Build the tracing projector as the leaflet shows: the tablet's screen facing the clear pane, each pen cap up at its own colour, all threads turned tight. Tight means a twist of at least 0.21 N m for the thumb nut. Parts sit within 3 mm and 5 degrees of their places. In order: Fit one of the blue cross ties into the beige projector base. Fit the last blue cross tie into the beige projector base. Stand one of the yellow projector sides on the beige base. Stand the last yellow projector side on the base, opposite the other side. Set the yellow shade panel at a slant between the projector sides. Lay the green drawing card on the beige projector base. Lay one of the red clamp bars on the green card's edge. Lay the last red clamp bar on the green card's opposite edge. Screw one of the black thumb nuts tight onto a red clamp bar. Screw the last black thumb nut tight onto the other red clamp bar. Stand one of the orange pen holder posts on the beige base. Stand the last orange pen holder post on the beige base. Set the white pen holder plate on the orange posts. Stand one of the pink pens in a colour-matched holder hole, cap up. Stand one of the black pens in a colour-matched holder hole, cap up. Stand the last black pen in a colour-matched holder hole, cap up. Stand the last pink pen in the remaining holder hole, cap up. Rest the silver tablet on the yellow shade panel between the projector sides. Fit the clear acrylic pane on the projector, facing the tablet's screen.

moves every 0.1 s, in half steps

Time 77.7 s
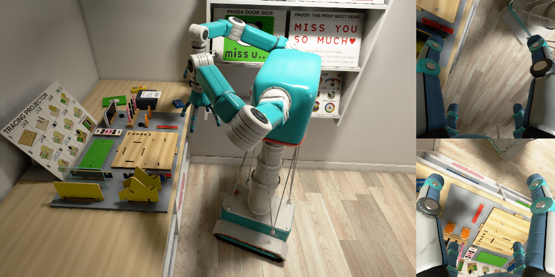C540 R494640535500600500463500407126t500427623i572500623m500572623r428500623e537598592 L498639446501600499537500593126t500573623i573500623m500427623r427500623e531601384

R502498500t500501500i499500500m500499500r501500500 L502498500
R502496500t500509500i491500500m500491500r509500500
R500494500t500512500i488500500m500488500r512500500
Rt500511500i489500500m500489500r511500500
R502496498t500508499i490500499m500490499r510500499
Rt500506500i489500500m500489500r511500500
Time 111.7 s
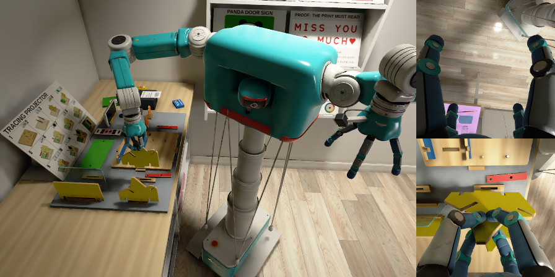C540 R437663439499600498567499426005t500492622i509500623m500510622r490500622e418595508 L593600357501600501422500562126t500573623i573500623m500427623r427500623e662561372

R471476621502498498500
R467490621504498498500
R465504621
R464512619
R462522616
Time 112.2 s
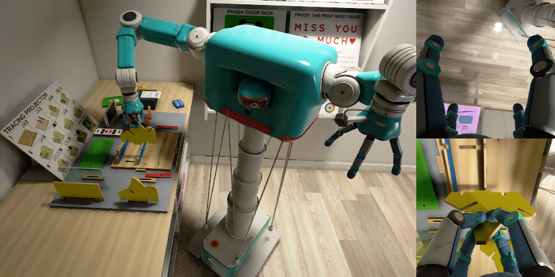C540 R428662471500600500568500426005t500492622i509500622m500510622r490500622e425580538 L593600357501600501422500562126t500573623i573500623m500427623r427500623e662561372

R463530610
R469530593
R476526570502500500500
R485516539
hold
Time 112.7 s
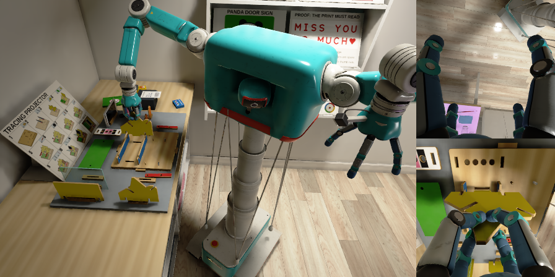C540 R420669492500600500568500426005t500492622i509500622m500510622r490500622e432572548 L593600358501600501422500562126t500573623i573500623m500427623r427500623e662561372

hold
hold
hold
hold
R500502498498498500500
R498506496496498500500
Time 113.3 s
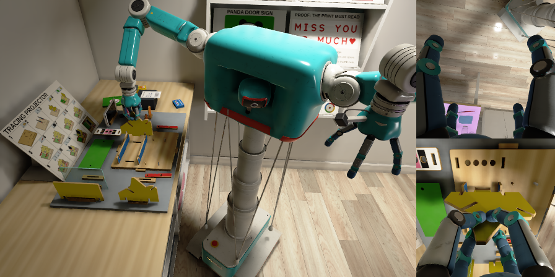C540 R420670492500600500568500427005t500492622i509500622m500510622r490500622e432572548 L593600357501600501422500562126t500573623i573500623m500427623r427500623e662561372

R498508496496498500500t500520486m500470475r531500475
R500508498
R502508500
R500508500
R500510500498500500500
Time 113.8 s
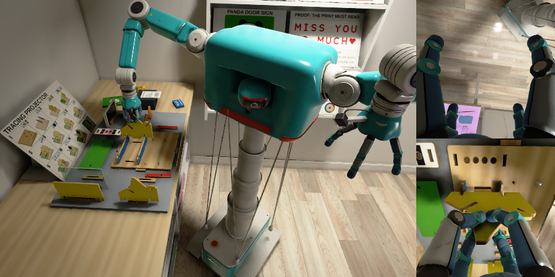C540 R420673491500600498569498427005t500492622i509500622m500510622r490500622e431574548 L593600357501600501422500562126t500573623i573500623m500427623r427500623e662561372

R500510500
R500508502
R502508502
R502510500
R500510500
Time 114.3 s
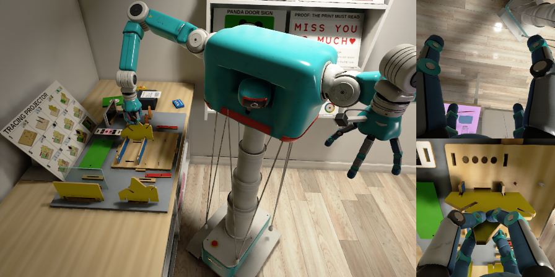C540 R420676491500600497569498427005t500492622i509500622m500510622r490500622e431576547 L593600357501600501422500562126t500573623i573500623m500427623r427500623e662561372

R500508500
R502508500
R502510500
R500510500
R500508500
